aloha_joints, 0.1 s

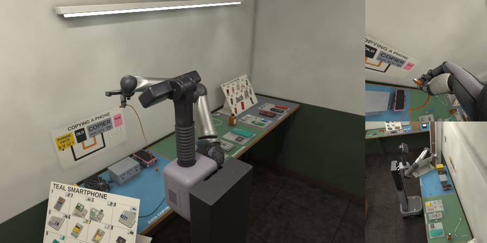R joints 150 25 66 88 91 88 -93, 526 -73 488, 30 -1 -95, 81 -53 26, 2, tips 12 32 105, 20 45 106, 6 48 105, -8 36 47. Torso joints 813. Base. Camera -450 508 917, 63 -64 -44, -72 -69 -5
[2.622, 0.435, 1.149, 1.531, 1.584, 1.527, -1.618, 0.03, 0.012, 0.032, 0.105, 0.020, 0.045, 0.106, 0.006, 0.048, 0.105, -0.008, 0.036, 0.047, 0.813, 0.000, 0.000, 0.000]

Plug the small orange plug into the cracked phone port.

[2.626, 0.410, 1.153, 1.529, 1.608, 1.562, -1.568, 0.00, 0.017, 0.050, 0.098, 0.017, 0.034, 0.102, 0.005, 0.042, 0.102, -0.008, 0.036, 0.047, 0.813, 0.000, 0.000, 0.000]
